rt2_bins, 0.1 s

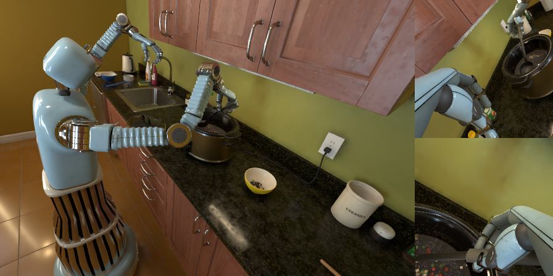R 670 -225 292, -12 14 -98, 99 -8 -13, 12, tips 17 74 126, 25 106 127, 7 99 126, -11 97 122, -27 100 105. L 530 311 419, 0 0 -100, -71 71 0, 46, tips 16 -58 127, 25 -120 127, 6 -121 127, -11 -121 123, -27 -124 106. Camera 25 -849 652, 58 63 -52, 78 -61 13

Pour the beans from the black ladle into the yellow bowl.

0 128 128 128 128 128 128 255 128 128 128 128 128 128 128 128 128 128 128 128 128 128 128 128 128 128 128 128 128 148 128 128 128 128 128 128 128 128 128 128 128 128 128 128 128
